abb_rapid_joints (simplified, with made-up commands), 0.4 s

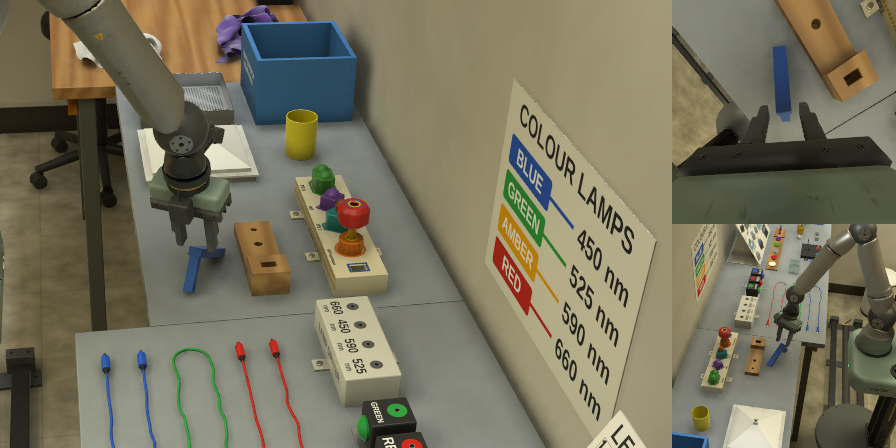R joints 22 19 27 132 9 23 -65, 433 63 83, 13 22 -97, 87 -50 0, 40. Torso joints 535. Base. Camera 257 -1394 1002, 22 83 -52, 97 -22 6
MoveAbsJ [22.5,18.7,27.4,132.1,9.5,23.3,-65.3], v10, fine, tool0;
g_MoveTo 39.9;
Set_torso [534.9];
Set_base [0.0,0.0,0.0];

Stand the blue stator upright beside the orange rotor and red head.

MoveAbsJ [19.6,22.9,25.5,132.3,7.6,18.7,-63.4], v80, fine, tool0;
g_MoveTo 40.4;
Set_base [0.0,-0.1,0.0];
